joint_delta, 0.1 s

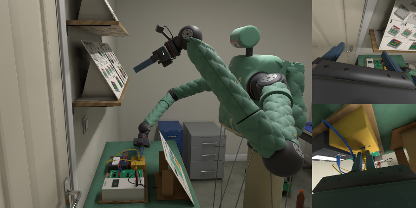R joints 41 64 -72 112 79 -30 -27, 665 -247 89, 32 63 -71, -89 45 -1, 12. L joints 60 53 -19 118 -112 83 23, 767 338 723, 78 -37 -50, -40 -91 4, 110. Torso joints 848. Base. Camera 957 1260 793, -25 -94 -22, -97 26 0

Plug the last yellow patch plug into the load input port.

R497496498494498502497488 L500499499499500500500500 B500500500
